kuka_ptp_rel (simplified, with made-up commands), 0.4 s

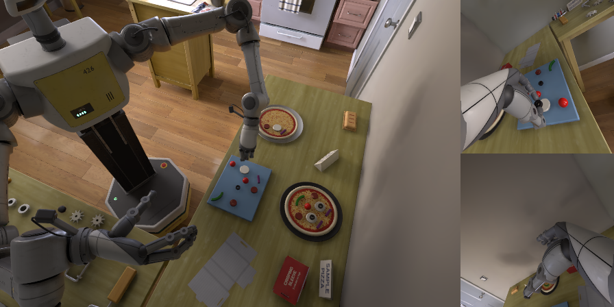R joints 56 40 -21 83 -84 46 -128, 709 -38 1345, -10 98 -17, 99 10 2, 104, tips 9 -10 133, 25 112 135, 7 113 135, -11 113 131. L joints 60 87 -97 101 -43 19 115, 536 364 939, 1 -2 -100, -65 76 -2, 8, tips 17 -33 122, 18 -67 124, 7 -47 78, -11 -43 69. Torso joints 801. Camera 917 -65 1831, -40 37 -84, 67 74 0

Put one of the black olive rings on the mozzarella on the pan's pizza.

R: PTP_REL {A1 -0.02, A2 -0.03, A3 0.03, A4 -0.10, A5 0.07, A6 0.03, A7 -0.12}
L: PTP_REL {A1 -9.84, A2 6.77, A3 5.56, A4 -1.70, A5 10.14, A6 -3.81, A7 -4.49}
L: GRIP(6.4)
